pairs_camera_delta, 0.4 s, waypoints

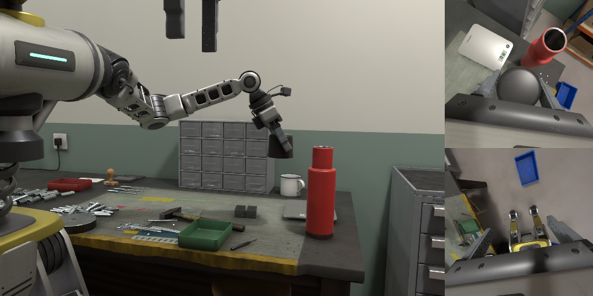R -36 -144 483, -1 99 12, -29 11 -95, 110. L 179 -8 1082, 49 86 13, 4 12 -99, 71. Camera 1112, 1 -99 -12

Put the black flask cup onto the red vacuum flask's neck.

R: position x=+0 y=+0 z=+0 | L: position x=+55 y=-45 z=-30 rotation rx=+0.0 ry=+2.5 rz=+0.3 grip=-10
